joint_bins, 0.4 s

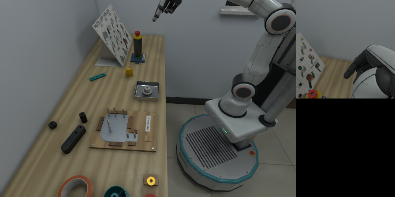R joints 44 -6 86 -55 77 68, 405 -476 1148, 42 -27 -87, -50 -87 3, 38, tips 21 25 177, 22 107 178, 9 62 105, -14 57 94, -30 55 84. Torso joints 305. Base. Camera 815 475 1481, -26 -66 -70, -94 35 2

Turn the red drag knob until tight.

done
